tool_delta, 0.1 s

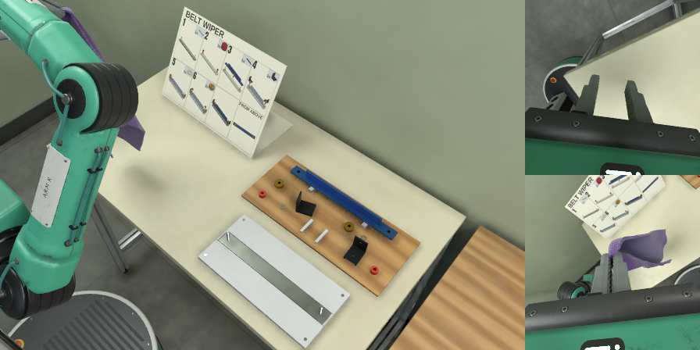R -437 592 906, 43 76 48, 33 37 -87, 4. L -589 972 1130, 0 100 0, 98 0 22, 36. Base. Camera 1131, -1 79 62, 100 1 0

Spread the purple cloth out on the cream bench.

R500500500500500500496 L500500500 B500500500
